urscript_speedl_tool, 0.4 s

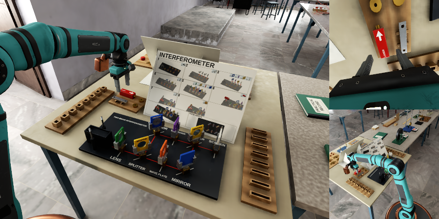R -197 515 862, 0 100 0, -47 0 -88, 66. Base. Camera 580, 2 61 79, 100 -3 0

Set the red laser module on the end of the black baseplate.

speedl(in_tool([0.004, 0.001, 0.006, 0.00, 0.00, 0.00]), a=5)
rq_move(151)
set_base([0.000, 0.000, 0.000])
